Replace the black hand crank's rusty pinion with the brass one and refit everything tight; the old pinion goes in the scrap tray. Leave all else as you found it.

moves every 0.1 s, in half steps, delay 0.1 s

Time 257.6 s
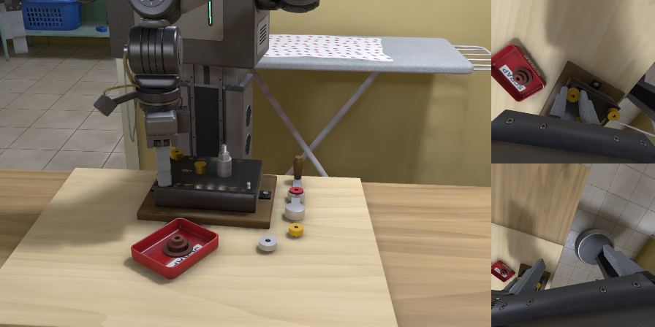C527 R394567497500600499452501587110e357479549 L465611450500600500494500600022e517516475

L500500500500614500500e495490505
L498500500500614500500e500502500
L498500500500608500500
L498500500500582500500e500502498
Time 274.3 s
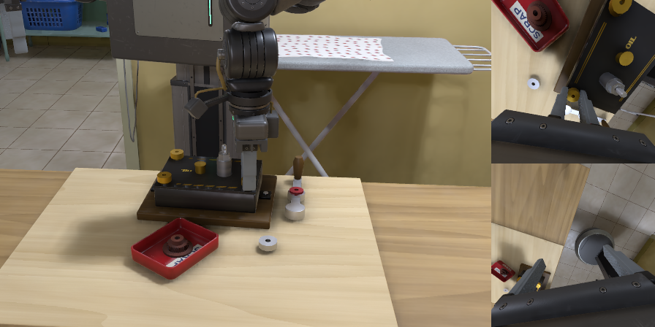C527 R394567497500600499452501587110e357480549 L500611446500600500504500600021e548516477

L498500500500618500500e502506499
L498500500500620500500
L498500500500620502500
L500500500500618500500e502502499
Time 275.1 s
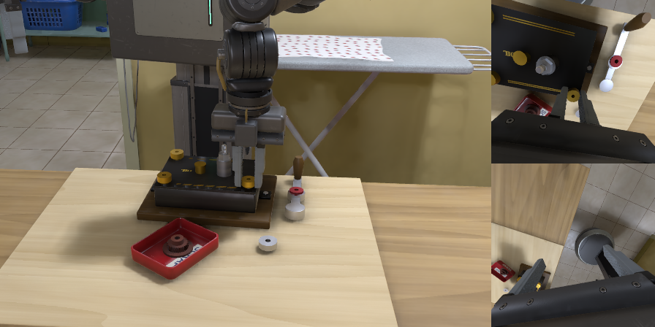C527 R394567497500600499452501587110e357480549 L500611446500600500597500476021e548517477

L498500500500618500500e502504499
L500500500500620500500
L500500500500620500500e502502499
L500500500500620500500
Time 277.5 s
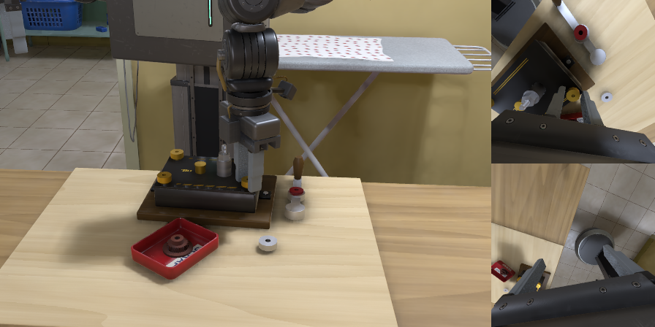C527 R394567497500600499452501587110e357480549 L500611446500600500559500419030e550522476

L500500502500386500500e500500500
L500500500500386500500e500494502
L500500500500386500500
L500500500500386500500e500500500
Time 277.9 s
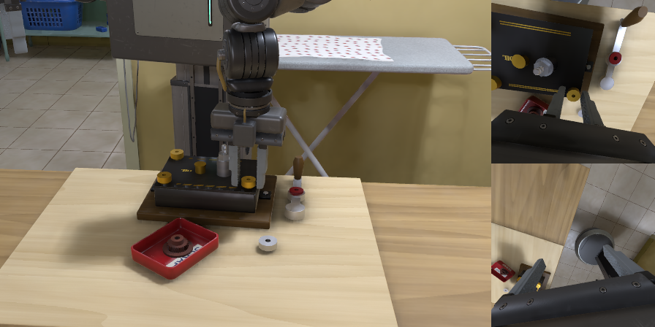C527 R394567497500600499452501587110e357480549 L500611446500600500600500491030e550521476

L500500500500388500500e498494501
L500498500500386500500
L500500502500384500500e500500500
L500500500500386500500
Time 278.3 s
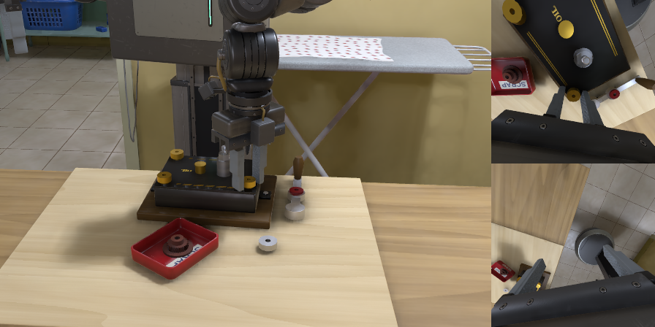C527 R394567497500600499452501587110e357480549 L500611446500600500572500569030e550522476

L500500500500386500500e500506498
L501500502500386500500e498494501
L500498500500386500500
L500498500500386500500e499506498
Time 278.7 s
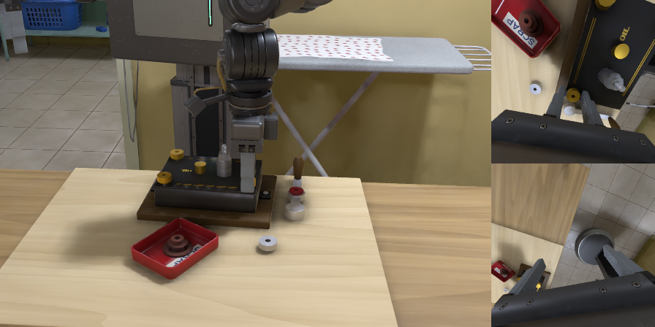C527 R394567497500600499452501587110e357480549 L500611446500600499496501600030e550522476

L500502500502386500500e498494501
L500500500500386500500
L500498502500386500500
L500500502500386500500e505512497
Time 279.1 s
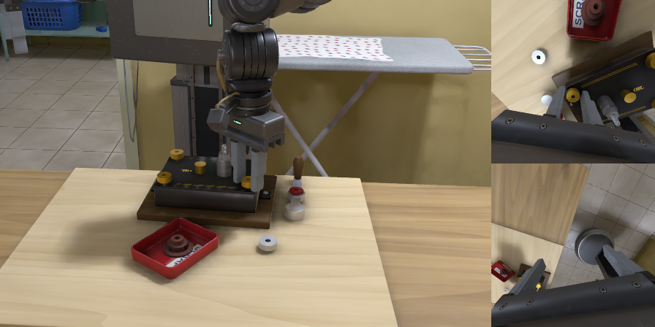C527 R394567497500600499452501587110e357480549 L500611446500600500422500563030e550522476

L500500500500394500470e498494501
L500500500500434500500
L500500500500476500500
hold
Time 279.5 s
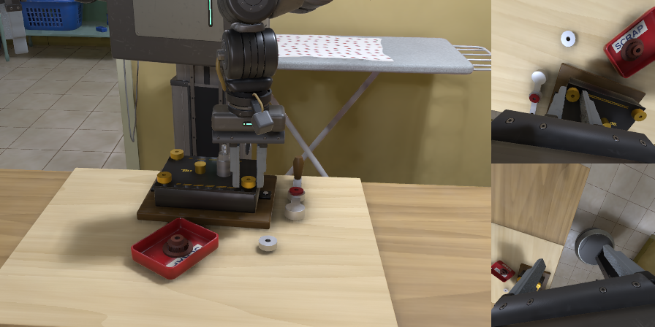C527 R394567497500600499452501587110e357480549 L500611446500600500400500498024e550522476

hold
hold
L500500500500548500500e497486503
L500500500500596500500
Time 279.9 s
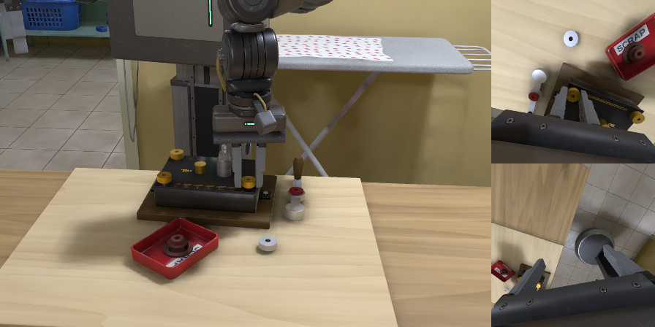C527 R394567497500600499452501587110e357480549 L500611446500600500400500499023e550523475

L500500500500614500500
L500500500500614500500
L500500500500614500500e491482504
L500500500500614500500
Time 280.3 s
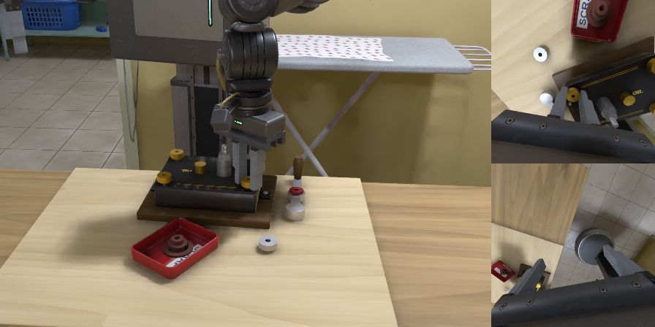C527 R394567497500600499452501587110e357480549 L500611446500600500432500573023e549519476

L500500500500614500500e498494501
L500500500500612500500
L500500500500614500500e498500500
L500500500500614500500e500504498
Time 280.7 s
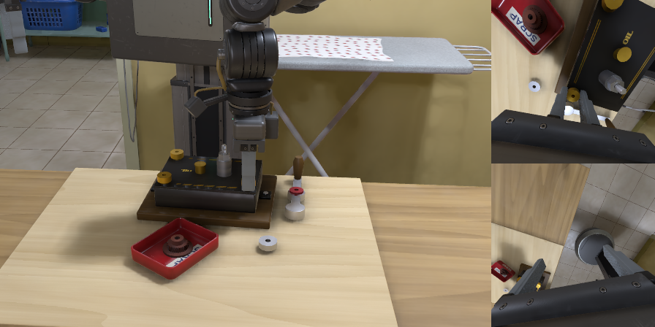C527 R394567497500600499452501587110e357480549 L500611446500600499510501599023e548517477

L500500500500614500500
L500500500500614500500e498502500
L500500500500614500500
L500500500500614500500e496500499
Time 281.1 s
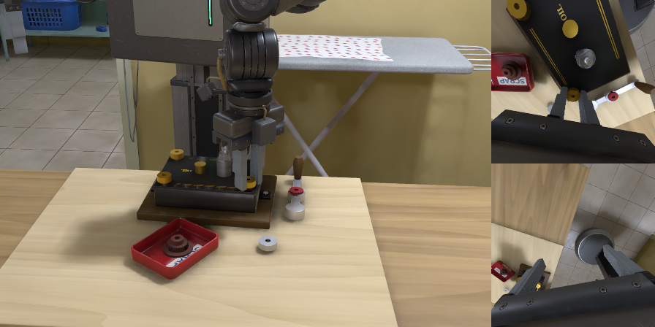C527 R394567497500600499452501587110e357480549 L500611446500600500582500557023e548517477

L500500500500612500500e499504498
L500500500500612500500
L500500500500614500500e498502500
L500500500500616500500
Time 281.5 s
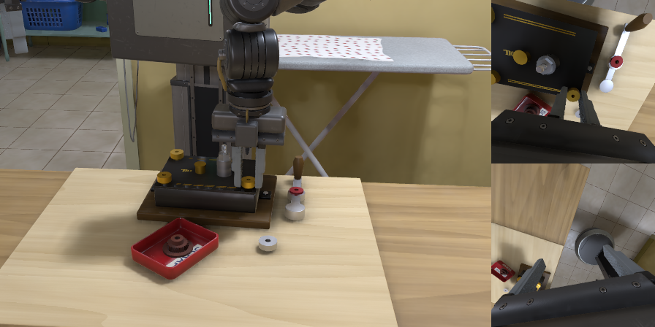C527 R394567497500600499452501587110e357480549 L500611446500600500597500478023e548517477

L500500500500616500500e496496501
L498500500500614500500e500504498
L498500500500612500500
L498500500500614500500
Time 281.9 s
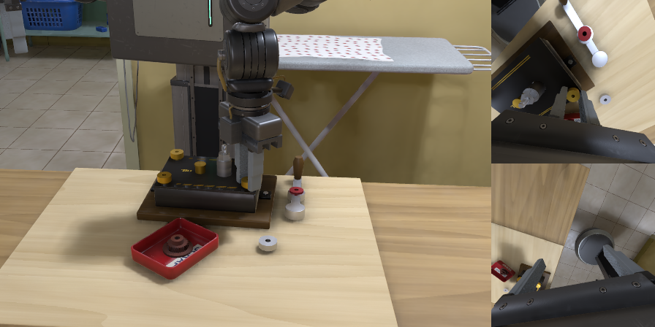C527 R394567497500600499452501587110e357480549 L500611446500600500556500417023e548517477

L500500500500616500500e500500500
L500500500500614500500
L500500500500614500500e504506499
L500500500500614500500
